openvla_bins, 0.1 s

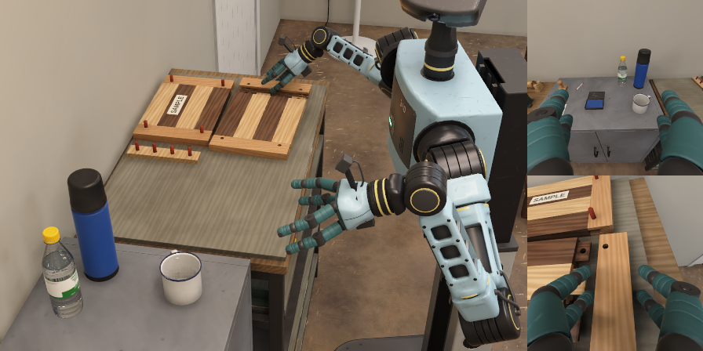R 26 -295 2340, -72 51 48, 23 -48 85, 57, tips 19 -37 131, 19 36 131, -19 36 131, -19 -37 131. L 54 66 1263, -91 21 36, 19 -56 80, 112, tips 19 66 131, 19 -66 131, -19 -66 131, -19 66 131. Base. Camera 1222, -1 -80 -60

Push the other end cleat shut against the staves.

128 127 127 119 126 130 130 128 128 128 128 128 128 128 128 128 128 128 128 128 128 128 128 128 128 255 128 128 128 128 128 128 128 128 128 128 128 128 128 128 128
